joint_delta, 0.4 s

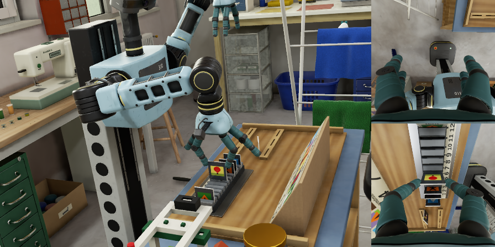R joints 117 63 -106 75 -73 100 14, 503 -411 94, -1 13 -99, -100 2 1, 42, tips 19 -29 131, 19 29 132, -19 92 115, -19 -92 115. L joints 160 37 -114 93 -35 109 -36, 341 161 310, 0 0 -100, 0 -100 0, 112, tips 19 66 131, 19 -66 131, -19 -66 131, -19 66 131. Torso joints 524. Base. Camera 891 -1329 560, -43 84 -35, 90 41 -12

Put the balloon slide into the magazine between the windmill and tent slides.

R490508497513492484502485t500506499i500488498m500499501r500501501 B500500500
